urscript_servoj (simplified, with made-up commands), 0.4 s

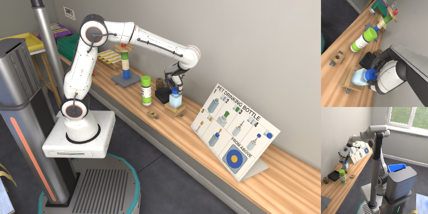R joints -12 17 98 15 89 -158, 533 243 163, 18 14 -97, -57 82 1, 37, tips 21 37 176, 34 96 178, 9 94 177, -15 61 80, -31 59 72. Torso joints 361. Base. Camera 467 -821 838, -2 80 -60, 100 2 0
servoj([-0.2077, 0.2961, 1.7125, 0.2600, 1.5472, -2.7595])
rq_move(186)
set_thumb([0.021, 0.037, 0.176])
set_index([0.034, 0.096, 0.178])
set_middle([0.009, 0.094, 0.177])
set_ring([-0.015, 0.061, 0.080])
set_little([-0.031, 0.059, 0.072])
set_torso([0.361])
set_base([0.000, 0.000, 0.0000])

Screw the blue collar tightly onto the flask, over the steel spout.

servoj([-0.2250, 0.3494, 1.6348, 0.1824, 1.6228, -2.7002])
rq_move(177)
set_thumb([0.021, 0.034, 0.177])
set_index([0.034, 0.098, 0.178])
set_middle([0.009, 0.096, 0.177])
set_ring([-0.015, 0.061, 0.079])
set_base([0.000, 0.000, 0.0001])
